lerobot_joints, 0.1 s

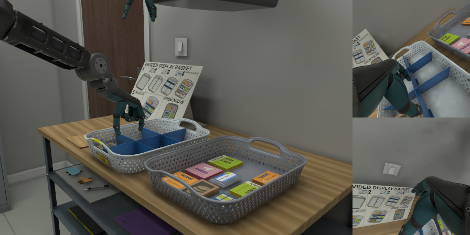R joints 122 12 -129 77 -59 104 -7, 543 -148 463, 9 2 -100, -54 -84 -7, 96, tips 15 -12 123, 21 106 124, 4 106 125, -13 107 122. L joints 53 57 -109 123 53 -28 -18, 240 107 100, -1 1 -100, 1 100 1, 45, tips 15 -6 124, 15 -87 125, 6 -43 74, -10 -40 66. Torso joints 590. Base. Camera -530 591 367, 73 -64 -25, -66 -75 0
{"right_j1.pos": 121.9, "right_j2.pos": 11.8, "right_j3.pos": -128.6, "right_j4.pos": 77.5, "right_j5.pos": -58.8, "right_j6.pos": 103.6, "right_j7.pos": -7.4, "right_grip.pos": 100, "right_thumb_x.pos": 14.9, "right_thumb_y.pos": -12.0, "right_thumb_z.pos": 123.1, "right_index_x.pos": 21.1, "right_index_y.pos": 105.6, "right_index_z.pos": 124.2, "right_middle_x.pos": 3.9, "right_middle_y.pos": 106.3, "right_middle_z.pos": 125.3, "right_ring_x.pos": -12.6, "right_ring_y.pos": 106.7, "right_ring_z.pos": 121.6, "left_j1.pos": 52.8, "left_j2.pos": 57.4, "left_j3.pos": -109.3, "left_j4.pos": 122.7, "left_j5.pos": 53.1, "left_j6.pos": -27.6, "left_j7.pos": -18.2, "left_grip.pos": 46, "left_thumb_x.pos": 14.8, "left_thumb_y.pos": -5.9, "left_thumb_z.pos": 124.5, "left_index_x.pos": 14.8, "left_index_y.pos": -87.5, "left_index_z.pos": 125.4, "left_middle_x.pos": 6.2, "left_middle_y.pos": -43.2, "left_middle_z.pos": 74.2, "left_ring_x.pos": -9.9, "left_ring_y.pos": -40.1, "left_ring_z.pos": 65.7, "t1.pos": 590.1, "forward.pos": 0.0, "left.pos": 0.0, "turn_left.pos": 0.0}

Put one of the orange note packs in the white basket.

{"right_j1.pos": 121.9, "right_j2.pos": 11.8, "right_j3.pos": -128.6, "right_j4.pos": 77.4, "right_j5.pos": -58.8, "right_j6.pos": 103.6, "right_j7.pos": -7.4, "right_grip.pos": 100, "right_thumb_x.pos": 14.9, "right_thumb_y.pos": -12.0, "right_thumb_z.pos": 123.1, "right_index_x.pos": 21.1, "right_index_y.pos": 105.6, "right_index_z.pos": 124.3, "right_middle_x.pos": 3.9, "right_middle_y.pos": 106.3, "right_middle_z.pos": 125.3, "right_ring_x.pos": -12.6, "right_ring_y.pos": 106.7, "right_ring_z.pos": 121.6, "left_j1.pos": 42.9, "left_j2.pos": 56.5, "left_j3.pos": -105.5, "left_j4.pos": 127.3, "left_j5.pos": 36.3, "left_j6.pos": -32.0, "left_j7.pos": -6.2, "left_grip.pos": 48, "left_thumb_x.pos": 14.8, "left_thumb_y.pos": -4.2, "left_thumb_z.pos": 124.5, "left_index_x.pos": 14.8, "left_index_y.pos": -88.9, "left_index_z.pos": 125.4, "left_middle_x.pos": 6.2, "left_middle_y.pos": -43.3, "left_middle_z.pos": 74.3, "left_ring_x.pos": -10.0, "left_ring_y.pos": -40.4, "left_ring_z.pos": 65.3, "t1.pos": 590.1, "forward.pos": -0.1, "left.pos": 0.0, "turn_left.pos": 0.0}
